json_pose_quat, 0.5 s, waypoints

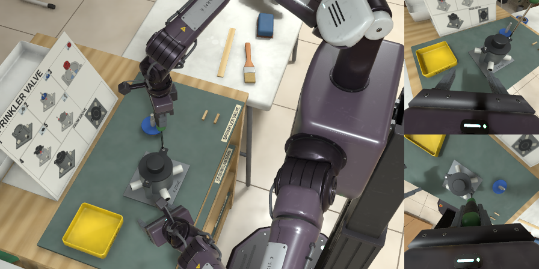R 493 -6 257, 0 0 -100, 61 -79 0, 29. L 423 215 129, 63 -43 -64, -56 -83 0, 76. Base. Camera 91 801 1434, 19 -55 -81, -94 -35 1
{"right": {"position": [0.493, -0.006, 0.257], "rotation": [0.001, 0.947, 0.322, 0.000], "gripper": 0.029}, "left": {"position": [0.423, 0.215, 0.129], "rotation": [0.126, 0.865, -0.267, 0.405], "gripper": 0.076}, "base": [0.000, 0.000, 0.000]}

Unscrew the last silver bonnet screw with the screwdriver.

{"right": {"rotation": [0.000, 0.981, -0.193, -0.001], "gripper": 0.000}}
